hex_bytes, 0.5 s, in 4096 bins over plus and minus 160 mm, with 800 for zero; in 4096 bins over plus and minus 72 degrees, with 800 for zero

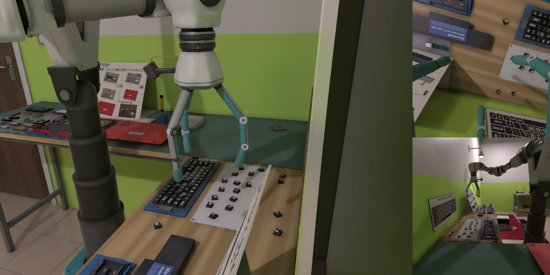R -16 253 525, 0 100 0, 57 0 82, 123, tips 0 -67 200, 59 34 200, -59 34 200. Base. Camera 474, -1 37 93, 100 3 0

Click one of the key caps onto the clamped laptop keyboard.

94DBFCBCE802800A308AA8008F280072A78C7FF8D578B7FF800800800
